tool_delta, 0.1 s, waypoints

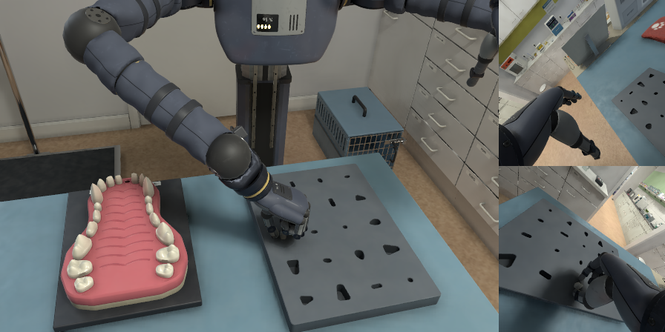R 79 641 597, 0 100 0, 100 0 5, 10, tips 15 30 124, 15 65 125, 7 43 74, -10 40 66, -22 39 59. L 382 358 621, 0 100 0, -8 0 100, 96, tips 15 12 123, 21 -106 124, 4 -106 125, -13 -107 122, -28 -104 102. Base. Camera 682, 1 63 78, 100 -2 0

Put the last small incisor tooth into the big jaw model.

R499500501501500499499t500501500i500498500m500500500r500500500l500500500 L500499500 B500500500
